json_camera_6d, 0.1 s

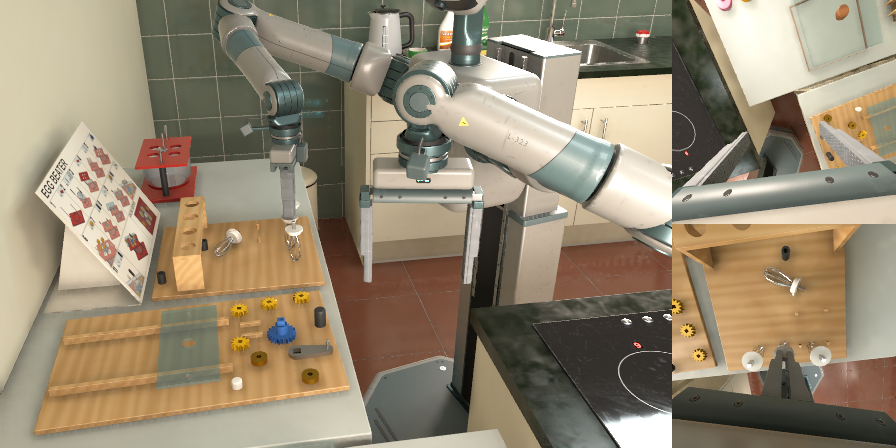R -105 -31 1460, 1 89 45, 12 -45 89, 7. L 115 68 918, 1 89 46, -100 -1 5, 128. Base. Camera 743, -1 -89 -46
{"right": {"position": [-0.105, -0.031, 1.460], "rotation": [-0.993, -0.041, 0.111, 0.117, -0.450, 0.885], "gripper": 0.007}, "left": {"position": [0.115, 0.068, 0.918], "rotation": [-0.051, 0.456, -0.888, -0.999, -0.012, 0.051], "gripper": 0.128}, "base": [0.000, 0.000, 0.000]}

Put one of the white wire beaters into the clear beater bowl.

{"right": {"position": [-0.110, -0.059, 1.449], "rotation": [-0.993, -0.039, 0.107, 0.113, -0.452, 0.885], "gripper": 0.000}, "left": {"position": [0.115, 0.068, 0.918], "rotation": [-0.051, 0.456, -0.888, -0.999, -0.012, 0.051], "gripper": 0.128}, "base": [0.000, 0.000, 0.000]}
